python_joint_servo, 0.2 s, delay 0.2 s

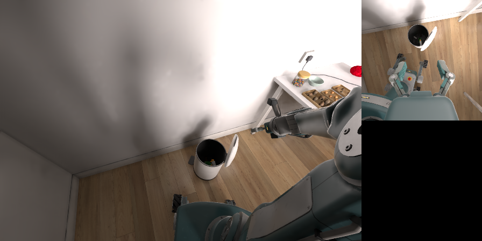R joints 29 6 132 46 29 95, 417 -137 951, 47 14 -87, 30 -95 0, 62. Base. Head 6 52. Camera 16 161 1476, 62 6 -78, 10 -100 0
arm.servo_j([0.501, 0.105, 2.298, 0.810, 0.507, 1.664])
arm.gripper.move(0.062)
base.move(0.000, 0.000, 0.000)
head.move(0.098, 0.901)

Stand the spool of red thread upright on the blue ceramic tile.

arm.servo_j([0.547, 0.048, 2.308, 0.766, 0.555, 1.689])
